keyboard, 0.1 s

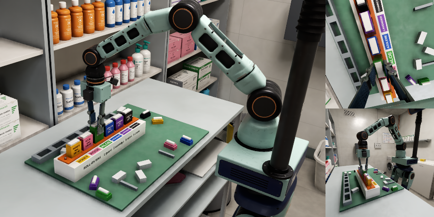R -204 715 1271, 1 100 0, 85 -1 -53, 24. Base. Camera 847, 3 44 90, 100 -6 0

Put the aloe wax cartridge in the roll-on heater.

> f8 x24
